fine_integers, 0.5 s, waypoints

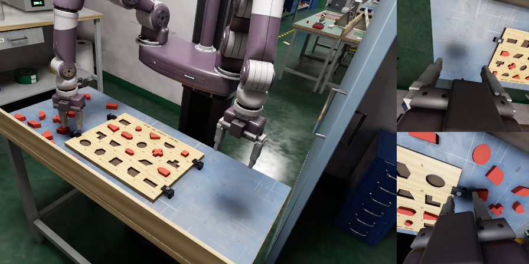R 428 -237 60, -1 1 -100, 50 -87 -2, 45. L 372 381 235, 1 0 -100, 0 -100 0, 94. Base. Camera 953 564 682, -74 -38 -55, -54 83 15
42836,-23713,6039,-30211,-8075,137,4507,37184,38053,23523,-31410,-2,-116,9400,0,0,0

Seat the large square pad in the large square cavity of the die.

43843,-29353,5005,-30849,-5538,187,4807,37187,38124,23498,-31423,12,-1,9400,-19,-4,0
